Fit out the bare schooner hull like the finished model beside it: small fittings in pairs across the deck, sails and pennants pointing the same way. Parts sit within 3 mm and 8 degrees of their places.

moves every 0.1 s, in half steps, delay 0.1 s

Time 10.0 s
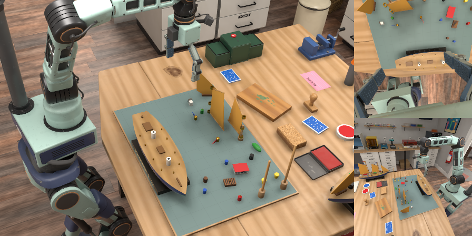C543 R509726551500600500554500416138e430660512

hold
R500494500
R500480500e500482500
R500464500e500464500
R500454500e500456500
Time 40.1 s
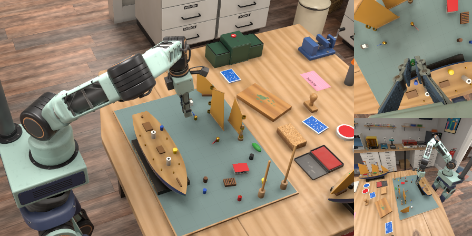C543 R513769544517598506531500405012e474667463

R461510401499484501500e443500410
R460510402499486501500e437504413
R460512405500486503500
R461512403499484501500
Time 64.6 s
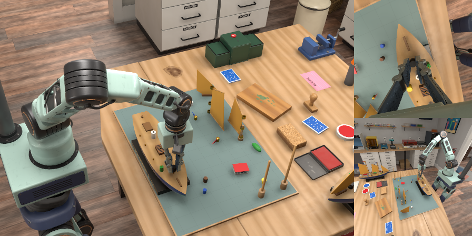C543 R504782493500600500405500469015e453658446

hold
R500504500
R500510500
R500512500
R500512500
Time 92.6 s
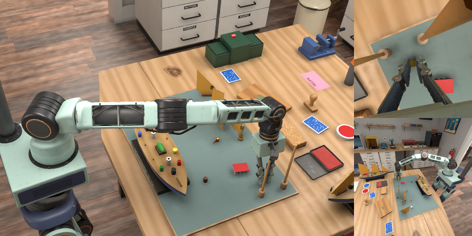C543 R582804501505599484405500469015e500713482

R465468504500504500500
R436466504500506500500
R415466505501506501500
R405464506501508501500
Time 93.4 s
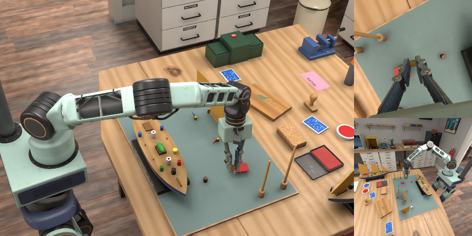C543 R551790503506598483403501477015e488685466

R402466506501508504500
R402464506501508504500
R402464506500510503500
R402464506499510501500e442436504
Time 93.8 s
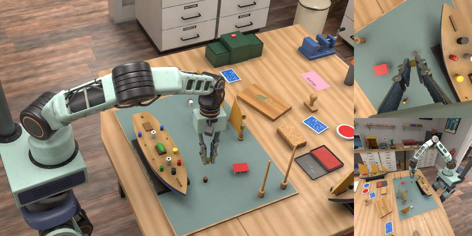C543 R530782505504598483402501482015e477670462

R404464507500508503500e439438506
R402466509500508503500
R402466506501508501500
R404470507501508501500
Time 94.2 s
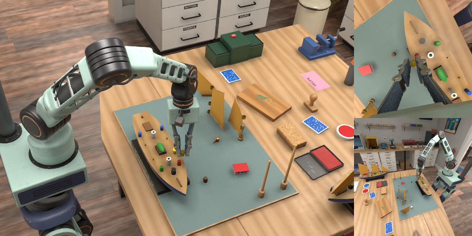C543 R508775506503598482401501489015e463656463

R405486506500508503500
R415508508500508503500
R442530506
R470542504
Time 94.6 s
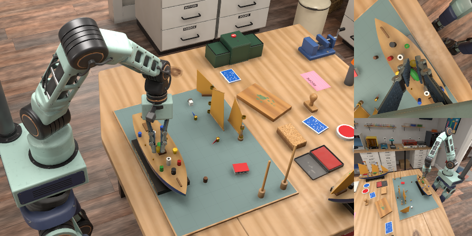C543 R489774508502598482400501494015e450647467

R489538503
R499524501
R501510501
hold
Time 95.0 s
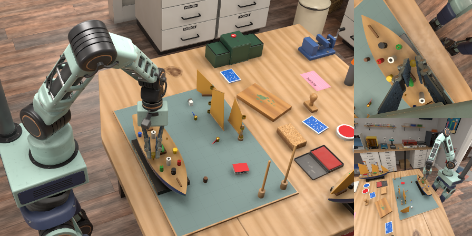C543 R486781508501598483400500494015e454649468

R500500500
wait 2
R500504500
R500508500500502503500
R500512500
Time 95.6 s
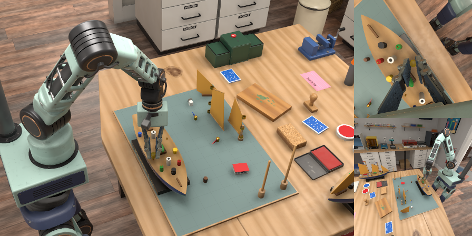C543 R486782508501598483400500494015e455649468

R501512499500500500500
R500512500
R500512500
hold
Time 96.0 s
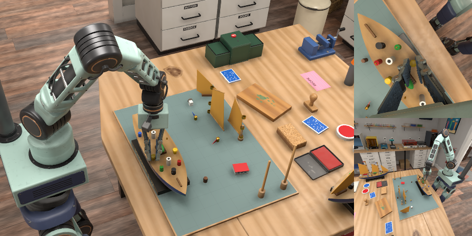C543 R486784508500598483400500495015e458651468

hold
R500500500
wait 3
R500500500500500500510
hold
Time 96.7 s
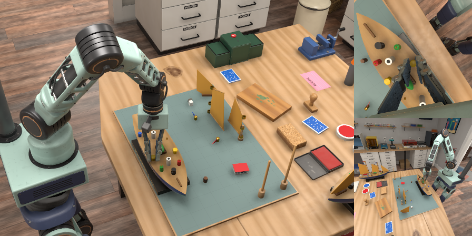C543 R486785508500598483400500495015e458651468

hold
hold
hold
R500486500
R503468500
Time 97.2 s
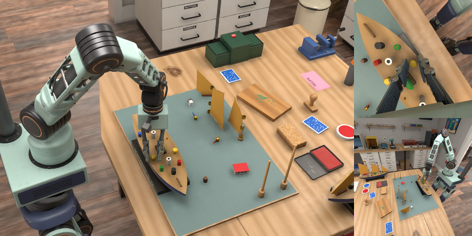C543 R486785508500598483400500495025e458651468

R518450496
R541438493504500501500
R568454489508500500500
R591482487511500500500
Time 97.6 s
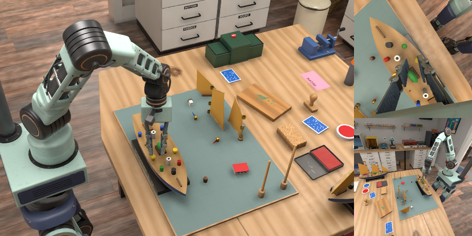C543 R491774507500599484400500495025e451648466

R599506487510500502500
R601520485510500502500
R596532487510500499500
R592544488510500499500
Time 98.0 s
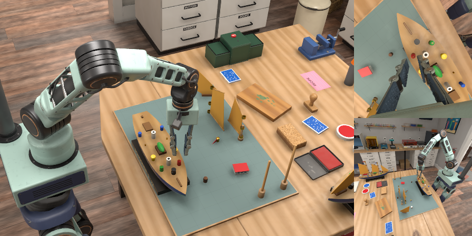C543 R511774504499600492400499495025e460656458

R581560491509500497500
R565574492506500497500
R542574495506500497500
R523566497
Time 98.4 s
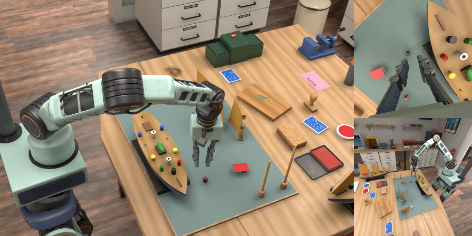C543 R529786502499600498400499495025e473671454

R507550499
R501532501
R499516501
hold
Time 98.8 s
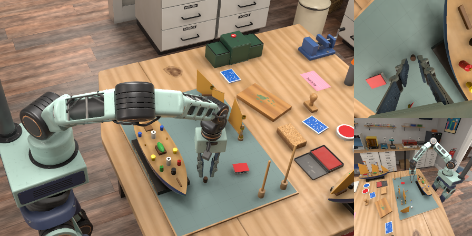C543 R532797501500600500400500495025e479678453

R500500500
hold
hold
R500514500
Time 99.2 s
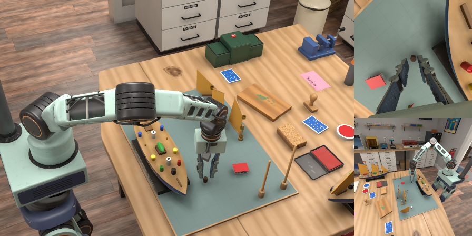C543 R532798501500600500400500495025e479678454

R500530500
R500536500
R500530500
R500518500
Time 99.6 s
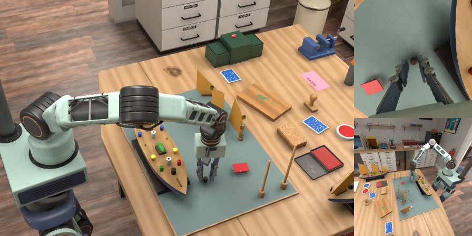C543 R532804501500600500400500495025e481681454

hold
R500500500
R500500500500500500475
hold
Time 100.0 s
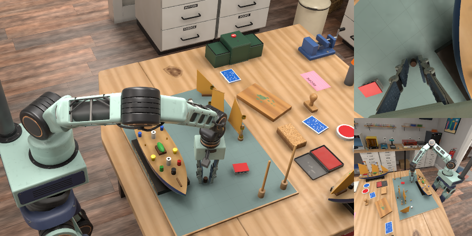C543 R532805501500600500400500495025e482682454

hold
hold
hold
hold
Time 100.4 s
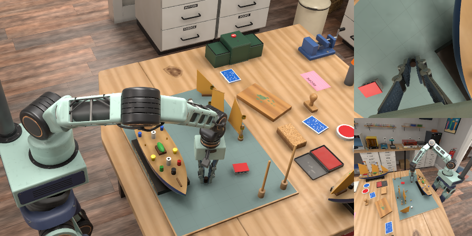C543 R532806501500600500400500495014e482682454

hold
hold
R500482500
R499460501
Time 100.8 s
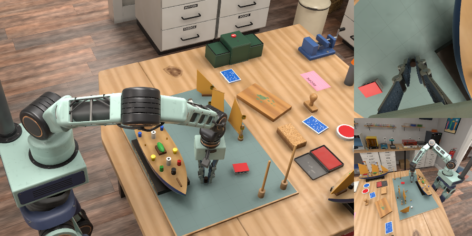C543 R532805501500600500400500495014e482682454

R490436507
R480420517
R466420531
R451428542
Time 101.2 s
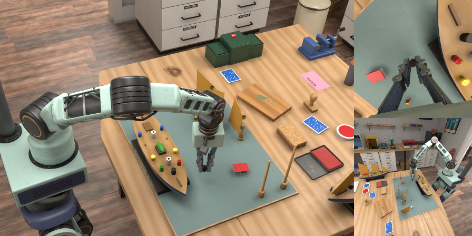C543 R529790504501600500400501495014e476674454

R440444553
R434458559
R430470563e480468525
R427478566
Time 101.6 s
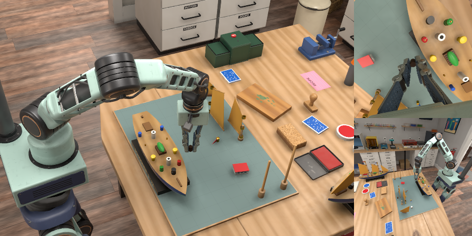C543 R516779516501600500400501495014e469663459

R430486563
R433494560
R450510546
R469524528
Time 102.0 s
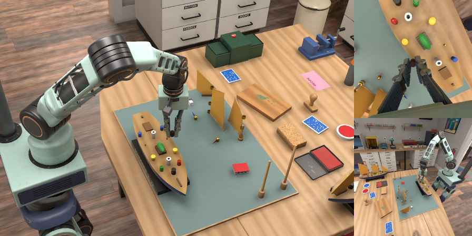C543 R501777529501600500400500495014e465657467

R486526514
R496522504
hold
hold
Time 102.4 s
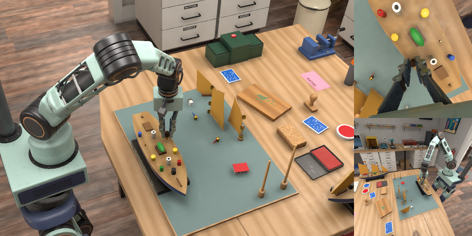C543 R498782532500600500400500495014e468658470

hold
hold
R500506500
R499510499
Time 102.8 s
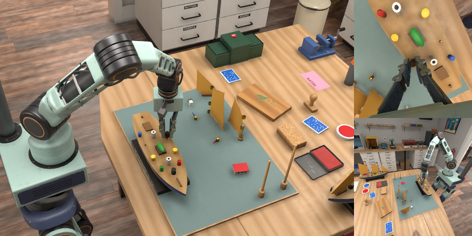C543 R498782532500600500400500495014e468658470

R499512499
R500512500
R501512501
R500512500
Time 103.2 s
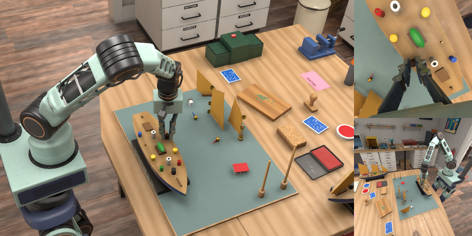C543 R498784532500600500400500495014e469659471

R500508500
hold
hold
R500500500
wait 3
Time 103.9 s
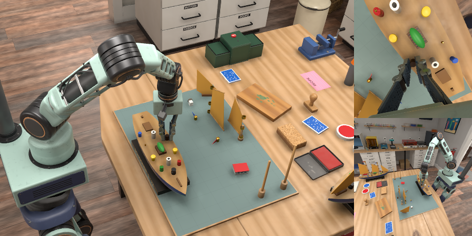C543 R498785532500600500400500495014e470659471

R500500500500500500510
R500500500500500500509
hold
hold
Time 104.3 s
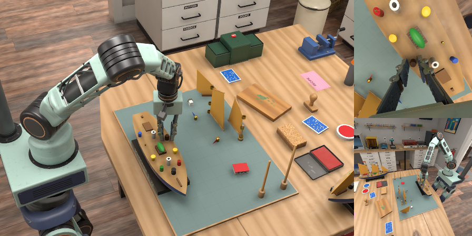C543 R498785532500600500400500495023e470659471

R500494500
R501476499
R510458496
R528446492501498499500
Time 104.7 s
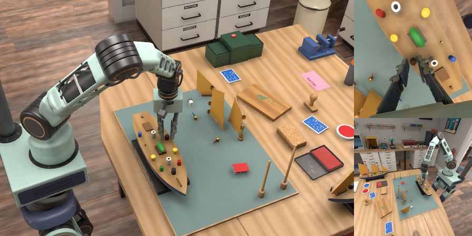C543 R498782532500600500400500495023e469658471

R552456485500496500539
R578486480
R595514477500496500500
R598530474500494500500
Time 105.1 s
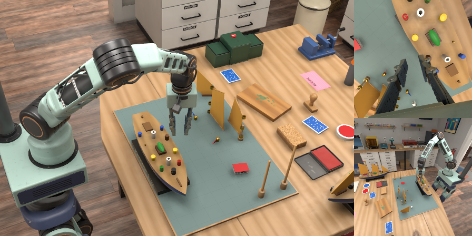C543 R512775528500600500400500493037e468659467

R595536474
R596538476499496499500
R598538474499494499500
R598538474
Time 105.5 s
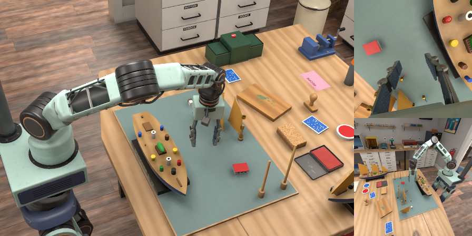C543 R533783523499600500401499489062e479671465

R596538473500496497500
R596538476500496497500
R591538475500496497500
R575534480500496497500
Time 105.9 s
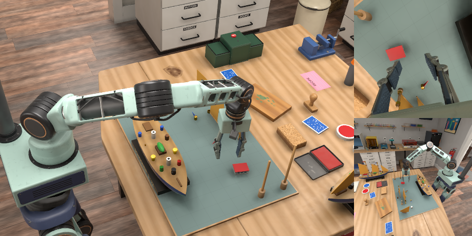C543 R554791517499600500401499486062e489686467

R555528485
R531522495500498497500
R513516499
R503508500
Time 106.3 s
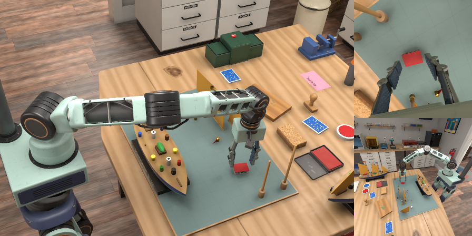C543 R564797514499600501401499484062e494697470

R501502501
hold
hold
R500516500
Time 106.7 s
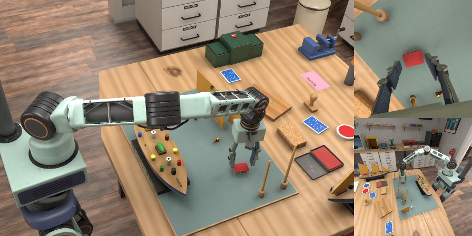C543 R564797514500600501401500484062e494697470

R500534500
R500538500
R499528501
R500514500
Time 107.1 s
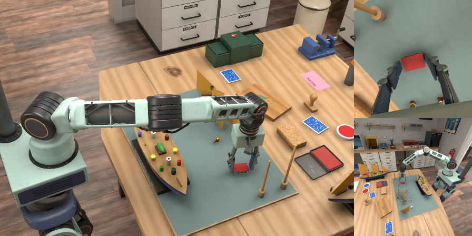C543 R564804514500600500401500484062e495700470

R500506500
hold
R500500500500500500460
R500498500500500500460
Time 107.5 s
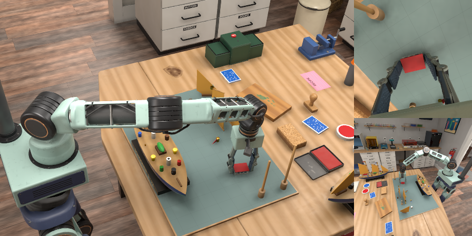C543 R564805514500600500401500484062e496701470

R500500500500500500460
R500500500500500500460
R500500500500500500490
R500500500500500500490
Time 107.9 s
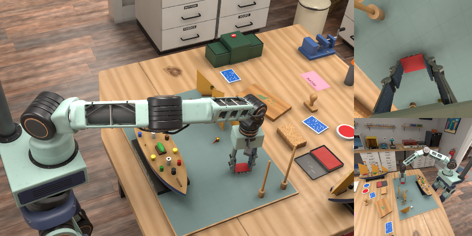C543 R564805514500600500401500484050e496701470

R500500500500500500490
hold
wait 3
R500482500
R497458500500498500500
